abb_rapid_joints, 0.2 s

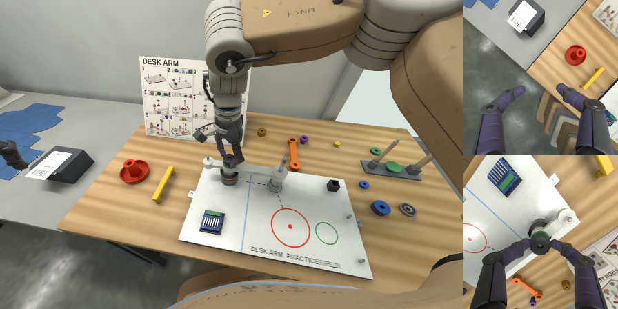R joints 117 0 -111 82 -73 28 149, 409 -74 949, 0 1 -100, 92 39 0, 32, tips 0 -25 146, 0 23 146. L joints 157 47 -125 125 -81 25 -92, 360 356 1077, 28 10 -95, 35 -94 0, 52, tips 0 34 146, 0 -34 146. Torso joints 457. Base. Head -13 49. Camera 100 -14 1323, 64 -15 -75, -22 -98 0
T_ROB_R: MoveAbsJ [117.2,0.3,-110.5,82.2,-72.6,28.0,149.1], vmax, fine, tool0;
T_ROB_R: g_MoveTo 31.5;
T_ROB_R: Set_thumb [0.0,-24.8,145.9];
T_ROB_R: Set_index [0.0,23.3,146.2];
T_ROB_L: MoveAbsJ [156.8,47.0,-125.2,124.8,-80.6,25.1,-91.7], vmax, fine, tool0;
T_ROB_L: g_MoveTo 51.7;
T_ROB_L: Set_thumb [0.0,34.5,146.2];
T_ROB_L: Set_index [0.0,-33.8,146.3];
Set_torso [456.7];
Set_base [0.0,0.0,0.0];
Set_head [-12.7,48.7];

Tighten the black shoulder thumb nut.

T_ROB_R: MoveAbsJ [117.2,0.5,-110.5,82.5,-72.6,27.6,149.5], vmax, fine, tool0;
T_ROB_R: g_MoveTo 43.0;
T_ROB_R: Set_thumb [0.0,-32.8,145.9];
T_ROB_R: Set_index [0.0,32.3,146.2];
T_ROB_L: MoveAbsJ [157.0,47.2,-125.2,124.9,-80.6,25.1,-91.8], vmax, fine, tool0;
T_ROB_L: g_MoveTo 52.1;
T_ROB_L: Set_thumb [0.0,35.2,146.2];
T_ROB_L: Set_index [0.0,-34.0,146.3];
